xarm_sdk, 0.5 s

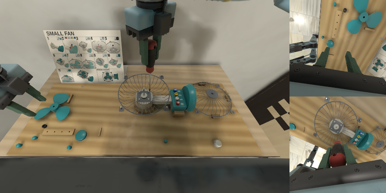R 477 -16 330, -2 -2 -100, 66 -75 0, 33. L 370 353 227, -1 0 -100, 100 -1 -1, 46. Base. Head 0 55. Camera 201 0 516, 58 0 -82, 0 -100 0
right.set_servo_cartesian([477.0, -15.5, 329.7, 180.0, 1.5, 41.2])
right.set_gripper_position(252)
left.set_servo_cartesian([370.0, 353.0, 226.6, -179.7, -0.1, 89.6])
left.set_gripper_position(353)
base.move(0.0, 0.0, 0.0)
head.move(0.1, 54.7)

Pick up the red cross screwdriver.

right.set_servo_cartesian([479.4, -15.0, 276.3, 180.0, -0.4, 46.6])
right.set_gripper_position(0)
left.set_servo_cartesian([370.2, 352.6, 226.8, -179.7, -0.1, 89.6])
